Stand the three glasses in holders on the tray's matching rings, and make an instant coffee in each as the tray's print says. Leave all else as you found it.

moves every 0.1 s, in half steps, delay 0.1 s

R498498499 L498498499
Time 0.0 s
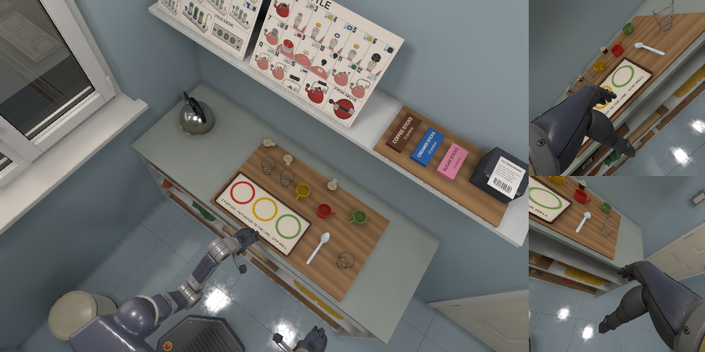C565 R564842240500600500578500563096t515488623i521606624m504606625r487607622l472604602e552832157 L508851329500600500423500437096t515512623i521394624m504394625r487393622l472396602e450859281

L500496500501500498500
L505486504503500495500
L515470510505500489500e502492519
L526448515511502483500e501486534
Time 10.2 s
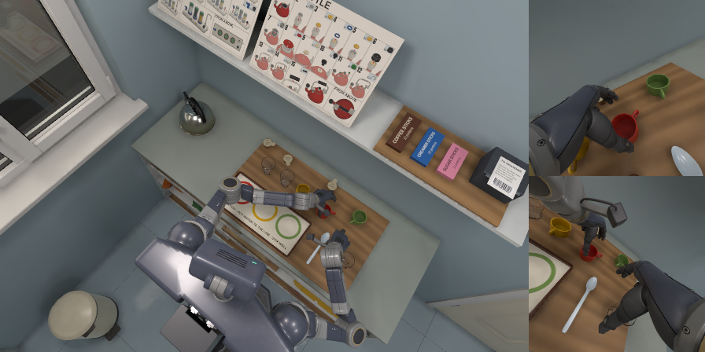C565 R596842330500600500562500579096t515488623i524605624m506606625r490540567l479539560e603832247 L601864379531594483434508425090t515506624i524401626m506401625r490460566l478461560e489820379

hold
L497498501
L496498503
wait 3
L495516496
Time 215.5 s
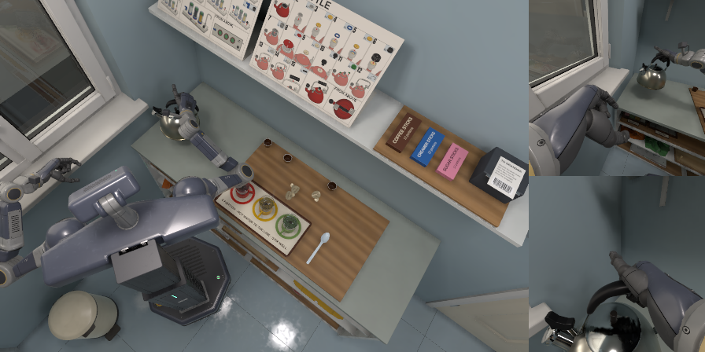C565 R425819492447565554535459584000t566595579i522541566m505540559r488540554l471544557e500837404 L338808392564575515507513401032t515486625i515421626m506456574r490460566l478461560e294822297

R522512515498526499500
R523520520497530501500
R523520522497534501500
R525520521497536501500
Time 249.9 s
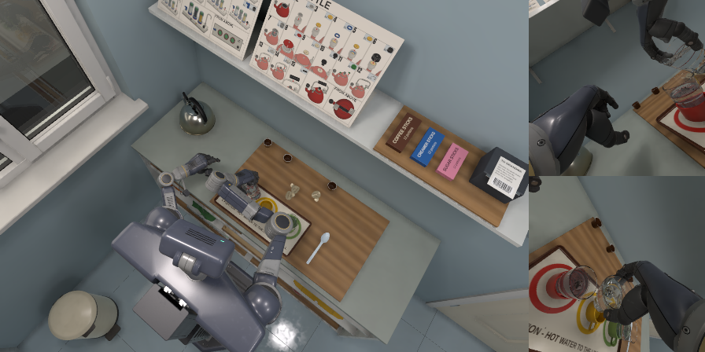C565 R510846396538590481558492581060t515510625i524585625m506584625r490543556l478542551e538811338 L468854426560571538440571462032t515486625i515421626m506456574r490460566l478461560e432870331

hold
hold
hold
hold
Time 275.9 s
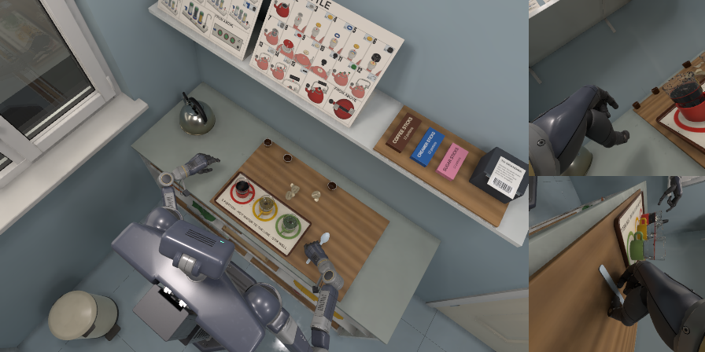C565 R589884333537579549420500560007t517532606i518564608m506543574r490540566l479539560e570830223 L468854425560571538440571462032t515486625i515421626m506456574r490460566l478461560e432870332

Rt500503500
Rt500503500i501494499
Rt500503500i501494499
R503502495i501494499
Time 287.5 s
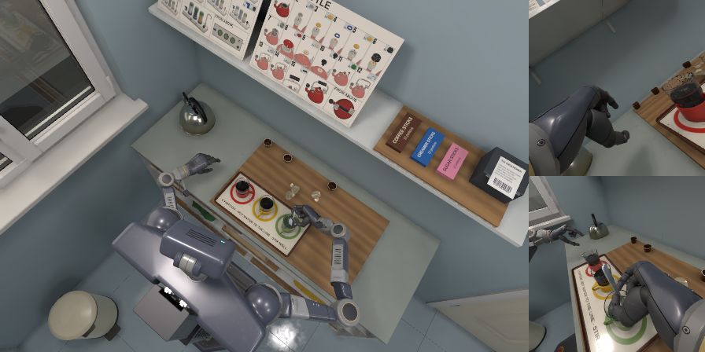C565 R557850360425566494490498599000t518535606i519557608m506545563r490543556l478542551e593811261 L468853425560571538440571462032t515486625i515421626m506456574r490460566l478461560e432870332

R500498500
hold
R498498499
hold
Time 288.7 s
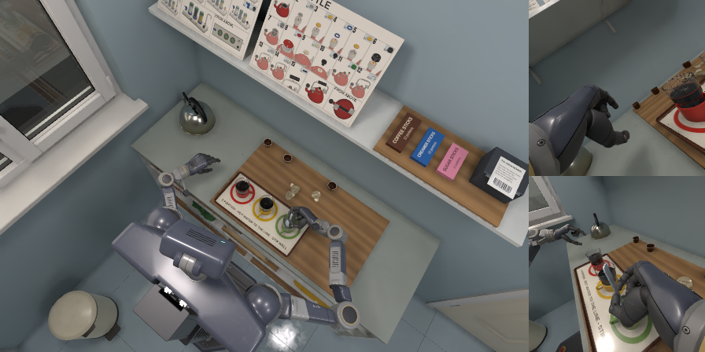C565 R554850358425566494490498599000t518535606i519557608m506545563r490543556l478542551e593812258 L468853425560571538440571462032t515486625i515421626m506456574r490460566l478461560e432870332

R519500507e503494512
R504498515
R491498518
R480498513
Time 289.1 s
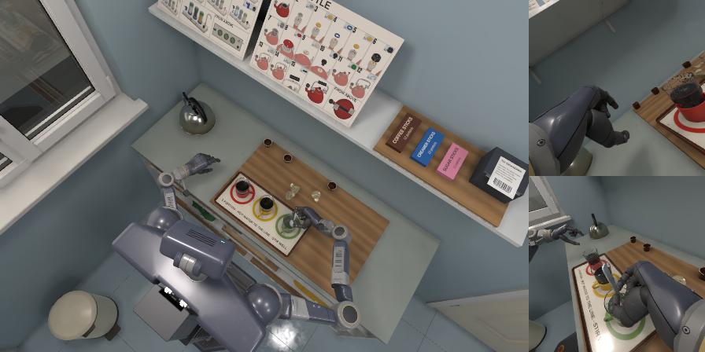C565 R558850359425566494490498599000t518535606i519557608m506545563r490543556l478542551e593811260 L468853425559571538440571462032t515486625i515421626m506456574r490460566l478461560e432870332

R474498503
R480500490
R491500482
R505498480
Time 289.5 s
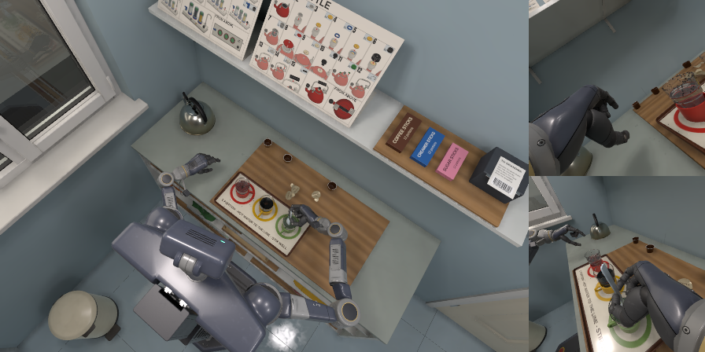C565 R554850360425566494490498599000t518535606i519557608m506545563r490543556l478542551e593812260 L468854425560571538440571462032t515486625i515421626m506456574r490460566l478461560e432870332

R517498484
R522500495
R519500507e503494512
R505498513
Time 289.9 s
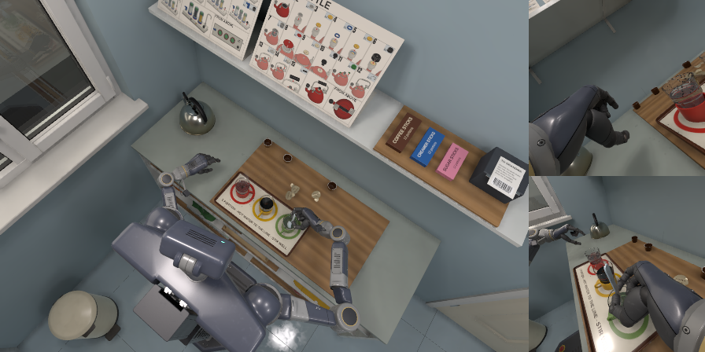C565 R557850358425566494491498600000t518535606i519557608m506545563r490543556l478542551e593812258 L468853425560571538440571462032t515486625i515421626m506456574r490460566l478461560e432870332

R492498516
R480498513
R474498503
R480500490
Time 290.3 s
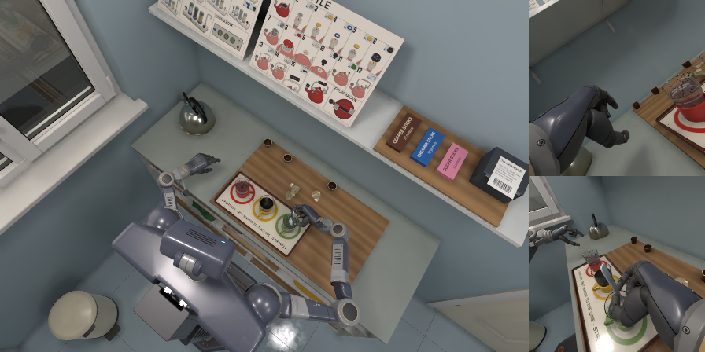C565 R556850361425566494490498599000t518535606i519557608m506545563r490543556l478542551e594811261 L468854425560571538440571462032t515486625i515421626m506456574r490460566l478461560e432870332

R491500482
R505498480
R517498484
R522500495
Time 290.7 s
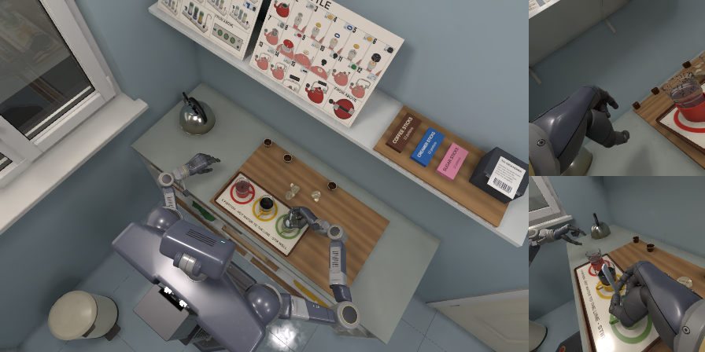C565 R554850358425566494490498599000t518535606i519557608m506545563r490543556l478542551e593812258 L468853425560571538440571462032t515486625i515421626m506456574r490460566l478461560e432870332

R519500507
R504498515e504494520
R491498518e504492520
R481498511
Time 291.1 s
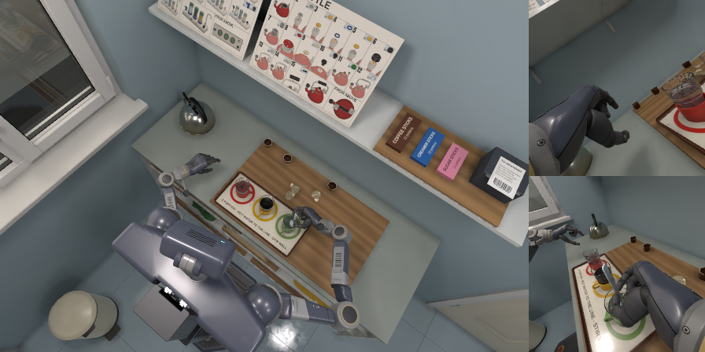C565 R558850359425566494490498599000t518535606i519557608m506545563r490543556l478542551e593812260 L468854425560571538440571462032t515486625i515421626m506456574r490460566l478461560e432870332

R475498501
R480500490
R491500482
R504498482
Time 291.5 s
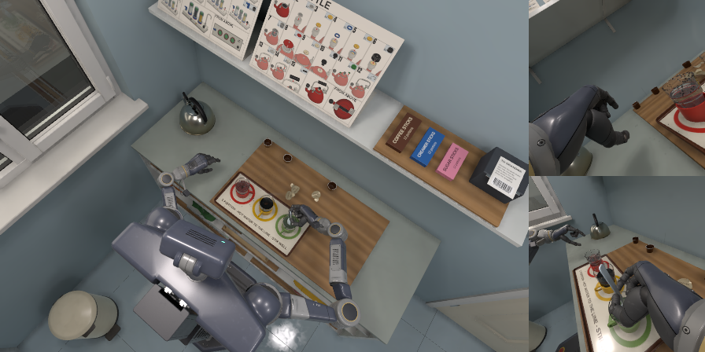C565 R554850360425566494490498599000t518535606i519557608m506545563r490543556l478542551e593811260 L468853425560571538440571462032t515486625i515421626m506456574r490460566l478461560e432870332

R516498486
R522500495
R520500505
R505498513
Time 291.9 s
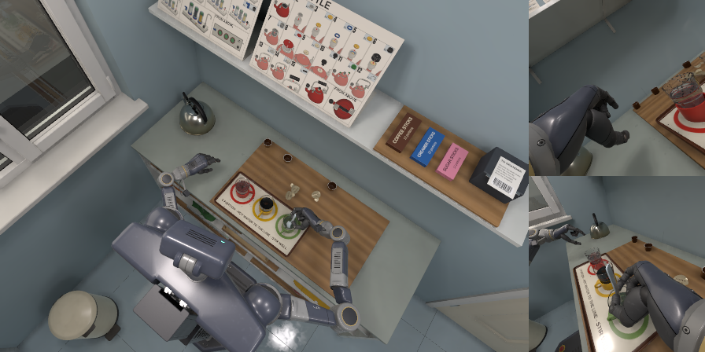C565 R557850358425566494490498600000t518535606i519557608m506545563r490543556l478542551e593812258 L468853425560571538440571462032t515486625i515421626m506456574r490460566l478461560e432870332

R491498518e503494521
R480498513e503492512
R474500503
R482500500
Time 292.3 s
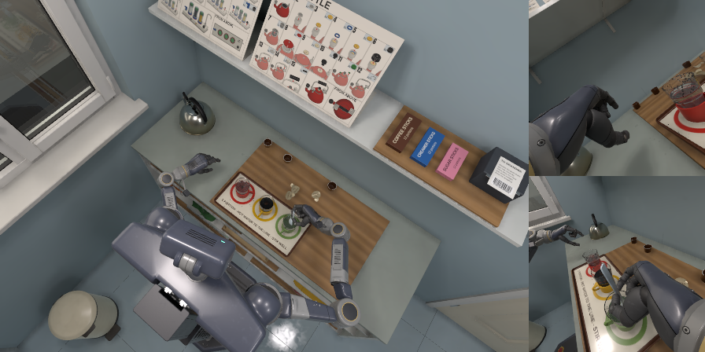C565 R556850361425566494490498599000t518535606i519557608m506545563r490543556l478542551e594811261 L468854425559571538440571462032t515486625i515421626m506456574r490460566l478461560e432869332

hold
hold
R499498497
hold
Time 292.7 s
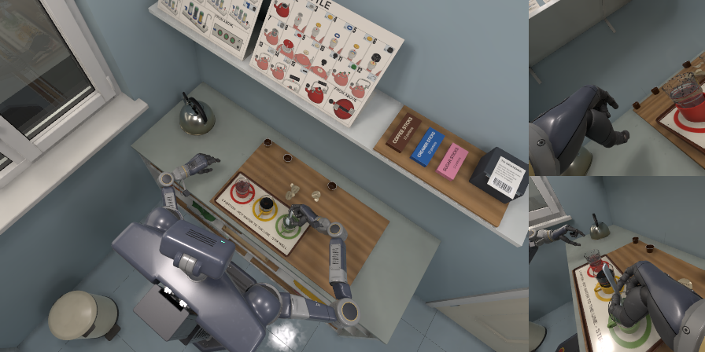C565 R554850361425566494490498599000t518535606i519557608m506545563r490543556l478542551e593811261 L468853425560571538440571462032t515486625i515421626m506456574r490460566l478461560e432870332

R498498495
R494498488
R498500481
R510500480
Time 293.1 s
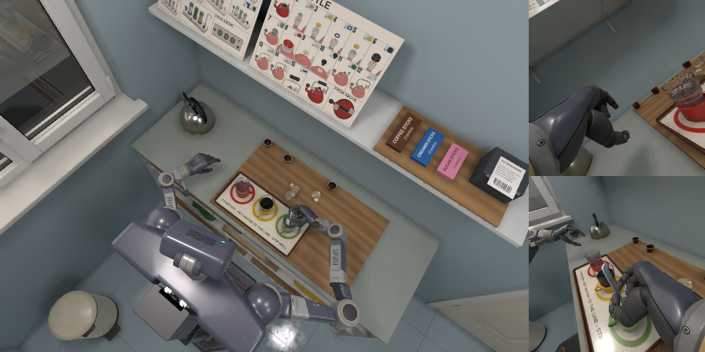C565 R554850360425566494490498599000t518535606i519557608m506545563r490543556l478542551e593811260 L468854425560571538440571462032t515486625i515421626m506456574r490460566l478461560e432870332

R520498487
R521498499
R515500510
R501500516
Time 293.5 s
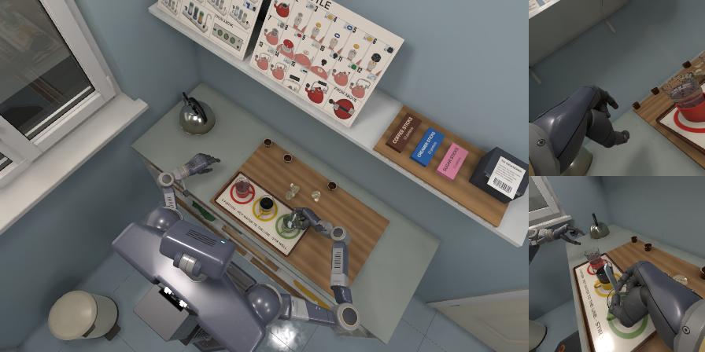C565 R557850358425566494490498600000t518535606i519557608m506545563r490543556l478542551e593812258 L468853425560571538440571462032t515486625i515421626m506456574r490460566l478461560e432870332

R488498516e504492520
R478498509
R474498499
R481498489
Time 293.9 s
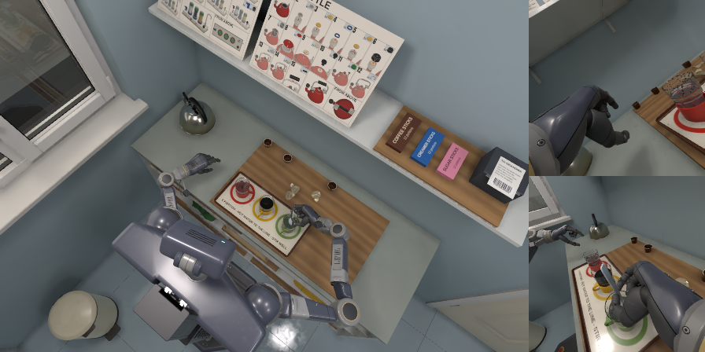C565 R556850361425566494490498599000t518535606i519557608m506545563r490543556l478542551e594811261 L468854425560571538440571462032t515486625i515421626m506456574r490460566l478461560e432870332

R495500482
R510500480
R520500487
R522498500
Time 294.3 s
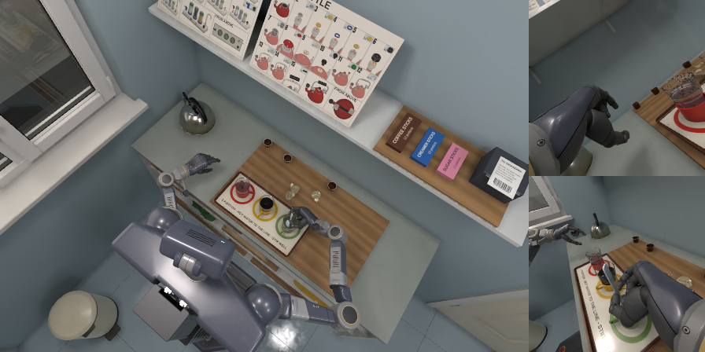C565 R555850358425566494490498599000t518535606i519557608m506545563r490543556l478542551e593811258 L468853425560571538440571462032t515486625i515421626m506456574r490460566l478461560e432870332

R515498510
R501498516
R488498516
R478500509e503492512
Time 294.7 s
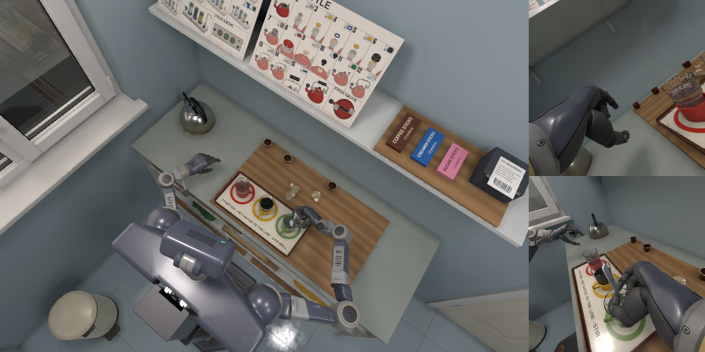C565 R558850360425566494490498599000t518535606i519557608m506545563r490543556l478542551e593812260 L468854425559571538440571462032t515486625i515421626m506456574r490460566l478461560e432870332

R477500498e502492501
R486498489
R497498483
R509500486
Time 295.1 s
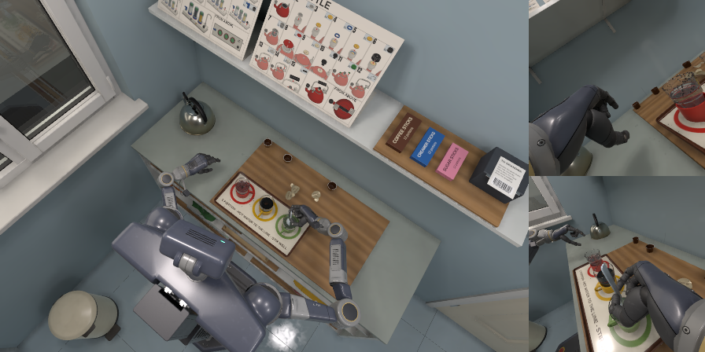C565 R554850360425566494490498599000t518535606i519557608m506545563r490543556l478542551e594811260 L468853425560571538440571462032t515486625i515421626m506456574r490460566l478461560e432870332

R512500494
R506498501
R500490504
R498474504
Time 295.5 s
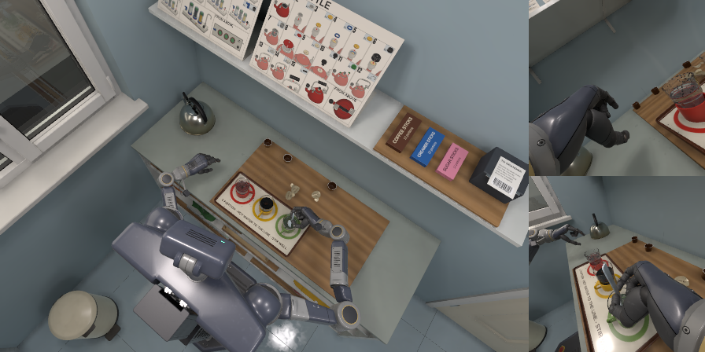C565 R556850359425566494490498599000t518535606i519557608m506545563r490543556l478542551e593811259 L468853425560571538440571462032t515486625i515421626m506456574r490460566l478461560e432870332

R498454499
R496438498e506464501
R496430500e507456503
R492428503e505462507
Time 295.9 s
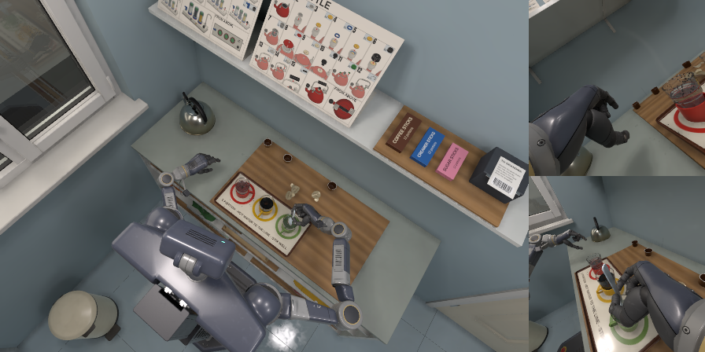C565 R556841359425566494490498599000t518535606i519557608m506545563r490543556l478542551e594806259 L468853425560571538440571462032t515486625i515421626m506456574r490460566l478461560e432869332

R480440513e505466513
R461468530
R446490543
R442498547
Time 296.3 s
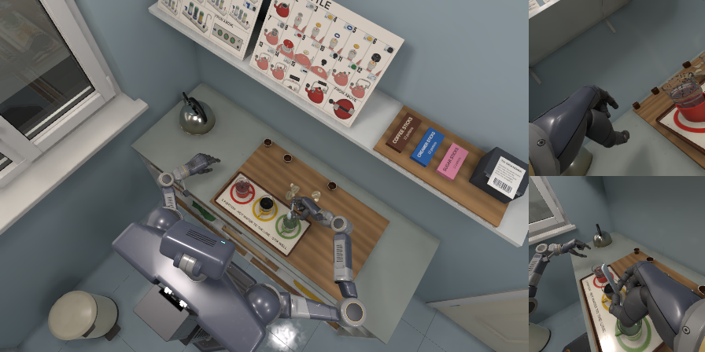C565 R552829363425566494490498599000t518535606i519557608m506545563r490543556l478542551e595799262 L468853425560571538440571462032t515486625i515421626m506456574r490460566l478461560e432870332

R442500545e499492553
R443500544e497488552
R444500542e495490551
R451500536e493490550
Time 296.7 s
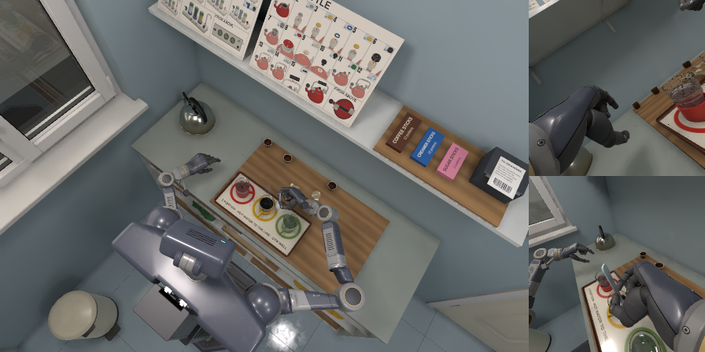C565 R539829374425566494490498599000t518535606i519557608m506545563r490543556l478542551e595797274 L468853425559571538440571462032t515486625i515421626m506456574r490460566l478461560e432869331

R461498530
R472498522
R480498513
hold
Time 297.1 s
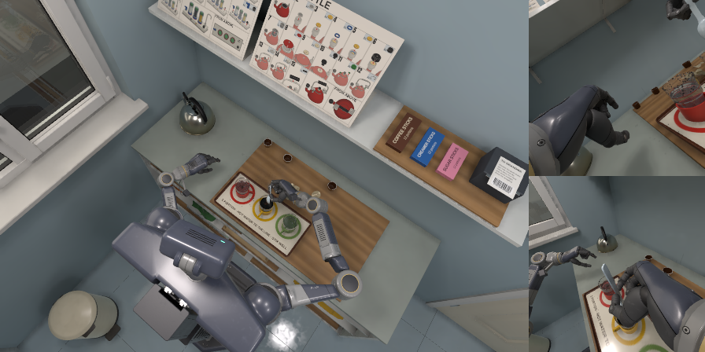C565 R530829381425566494490498599000t518535606i519557608m506545563r490543556l478542551e594796283 L468854426560571538440571462032t515486625i515421626m506456574r490460566l478461560e432870332

hold
hold
hold
R498500499
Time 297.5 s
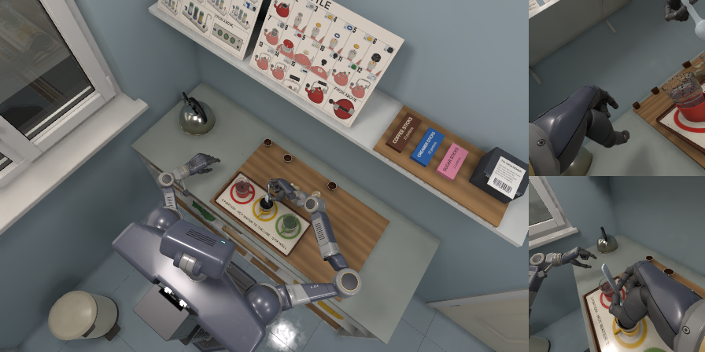C565 R529829382425566494490498599000t518535606i519557608m506545563r490543556l478542551e594796284 L468853425560571538440571462032t515486625i515421626m506456574r490460566l478461560e432870332

Rt501506497
R501512498
R501530498
R501546498
